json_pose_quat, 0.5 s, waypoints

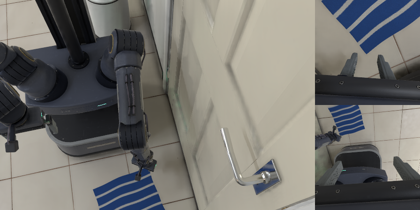R 376 -121 774, 0 0 -100, 0 -100 0, 110. L 372 185 99, 0 0 -100, -56 -83 0, 42. Camera 766 159 1645, -42 9 -90, 22 98 0
{"right": {"position": [0.376, -0.121, 0.774], "rotation": [0.000, 1.000, -0.001, -0.001], "gripper": 0.110}, "left": {"position": [0.372, 0.185, 0.099], "rotation": [0.001, 0.956, -0.294, 0.002], "gripper": 0.042}}

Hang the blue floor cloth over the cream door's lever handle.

{"right": {"position": [0.376, -0.121, 0.773]}, "left": {"position": [0.380, 0.178, 0.013], "rotation": [0.001, 0.950, -0.313, 0.003]}}
